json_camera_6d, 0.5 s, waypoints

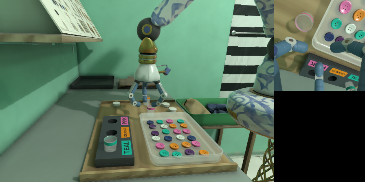R 31 50 600, -2 96 28, 4 28 -96, 44, tips 0 -30 132, 26 15 132, -26 15 132. Base. Camera 1092, 2 -96 -28
{"arm": {"position": [0.031, 0.050, 0.600], "rotation": [0.999, 0.010, 0.046, 0.041, 0.281, -0.959], "gripper": 0.044, "thumb": [0.000, -0.030, 0.132], "index": [0.026, 0.015, 0.132], "middle": [-0.026, 0.015, 0.132]}, "base": [0.000, 0.000, 0.000]}

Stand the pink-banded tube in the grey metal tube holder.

{"arm": {"position": [0.055, 0.047, 0.651], "rotation": [0.995, -0.011, 0.097, 0.096, 0.287, -0.953], "gripper": 0.044, "thumb": [0.000, -0.031, 0.133], "index": [0.026, 0.014, 0.132], "middle": [-0.026, 0.014, 0.132]}, "base": [0.000, 0.000, 0.000]}
